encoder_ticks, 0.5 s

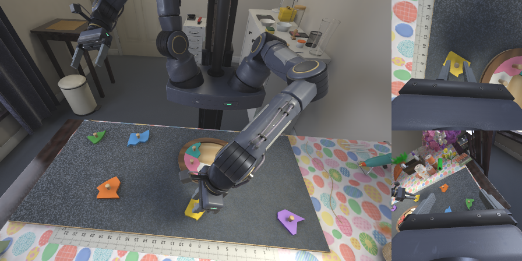R joints 47 -19 -24 132 67 45 77, 290 -458 294, 85 -9 -52, -25 -94 -25, 110. L joints 2 81 43 51 -51 61 -48, 632 -45 48, 4 -34 -94, -99 -12 0, 30. Torso joints 500. Base. Camera 870 -42 593, -71 -4 -71, -8 100 3
2585,1833,1773,3545,2809,2559,2919,110,2068,2968,2539,2624,1471,2742,1499,30,500,0,0,2048

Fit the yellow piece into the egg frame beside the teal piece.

2585,1833,1772,3545,2809,2559,2919,110,2071,2976,2531,2631,1465,2723,1501,0,500,0,0,2048
